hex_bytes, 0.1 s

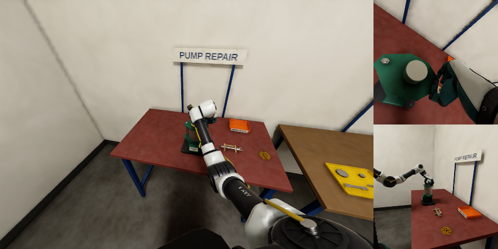R 128 513 631, 0 100 0, 36 0 93, 9, tips 18 30 106, 18 64 108, 6 43 74, -10 40 66, -21 39 60. Base. Camera 733, 0 62 78, 100 0 0

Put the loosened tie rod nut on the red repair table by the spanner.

800800800800800800FB6800800800800800800800800800800800800800800800800800800
